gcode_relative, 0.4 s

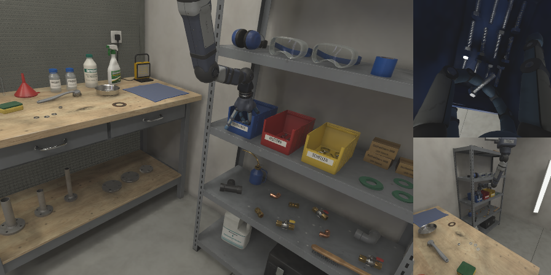R 286 -332 49, 16 -18 -97, -96 -25 -11, 5, tips 0 -10 132, 99 0 141, 0 11 132, -100 0 141. Base. Camera -930 55 537, 89 -15 -42, -12 -99 9

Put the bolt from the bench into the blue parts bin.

G91 G1 X-1.1 Y1.4 Z-16.0 A5.6 B5.3 C2.9 S3.0
M100 (thumb) 0.0 -3.2 1.6
M100 (middle) 0.0 4.3 2.7
